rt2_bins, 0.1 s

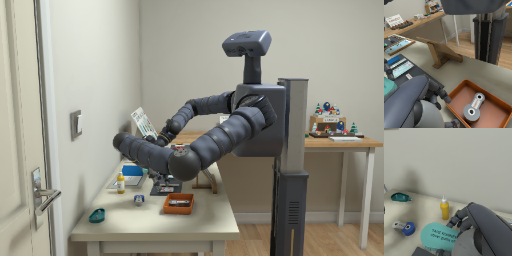R 466 -49 95, -3 61 -79, 100 6 0, 24, tips 15 21 124, 15 74 125, 6 45 63, -10 42 56, -22 42 51. L 394 144 79, -35 19 -92, 50 87 -1, 19, tips 15 -23 124, 16 -70 126, 6 -43 74, -10 -40 66, -22 -39 59. Base. Camera 299 1406 500, -1 -99 -16, -100 1 0

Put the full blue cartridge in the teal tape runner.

0 128 128 128 128 128 128 233 128 128 128 128 128 128 128 128 128 128 128 128 128 128 128 134 126 128 127 126 113 204 128 128 128 128 128 128 128 128 128 128 128 128 128 128 128 128 128 128
